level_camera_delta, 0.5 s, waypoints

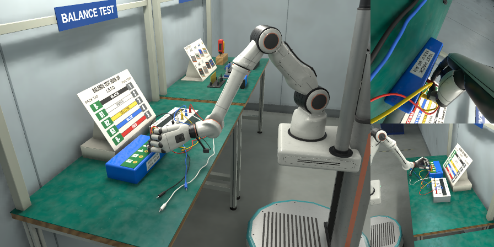R -189 660 1259, -80 22 56, -57 3 -82, 0, tips 22 52 155, 26 80 158, 9 64 89, -15 61 79, -32 60 72. Base. Camera 756, -2 42 91, 100 5 0

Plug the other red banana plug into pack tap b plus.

R526483483500500500507t502494500i499509499m500496511r500496510l501496509 B500500500
